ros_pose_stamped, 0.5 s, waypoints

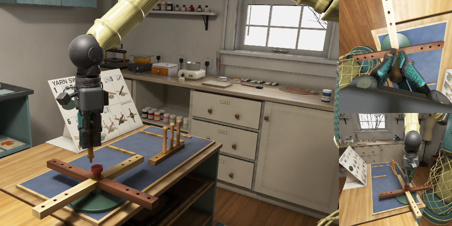R 791 124 197, -1 0 -100, 72 -69 0, 8. Base. Camera 376 868 525, 25 -93 -28, -96 -27 4
pose: {position: {x: 0.7910, y: 0.1238, z: 0.1969}, orientation: {x: 0.919, y: 0.394, z: -0.003, w: 0.000}}
gripper: {position: 0.0077}
base: {forward: 0.0000, left: 0.0000, turn_left: 0.000}

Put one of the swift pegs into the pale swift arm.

pose: {position: {x: 0.8248, y: 0.2368, z: 0.1615}, orientation: {x: 0.919, y: 0.394, z: -0.001, w: 0.001}}
gripper: {position: 0.0000}
